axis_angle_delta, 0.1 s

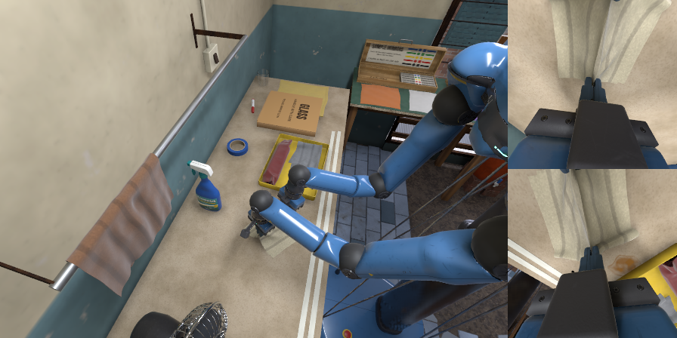R 489 -76 912, 11 7 -99, 81 -59 4, 2. L 564 33 914, 0 -7 -100, -82 57 -4, 5. Base. Camera 455 525 1845, 18 -64 -75, -97 -26 -1

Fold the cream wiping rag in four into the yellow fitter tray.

right position: 0.0 0.0 0.4; rotation: -0.62 -0.52 0.58 0.9; gripper: 0.0
left position: -0.1 0.0 0.4; rotation: -0.05 -0.70 0.72 0.7; gripper: 0.0
base: 0.0 0.0 0.0
